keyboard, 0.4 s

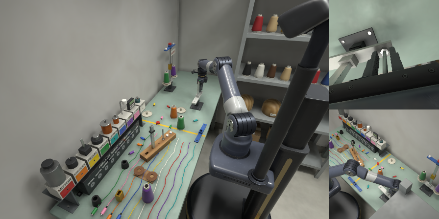R 285 718 1321, 1 100 0, 40 0 92, 26. Base. Camera 830, -1 57 82, 100 2 0

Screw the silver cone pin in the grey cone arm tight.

> f5 q5
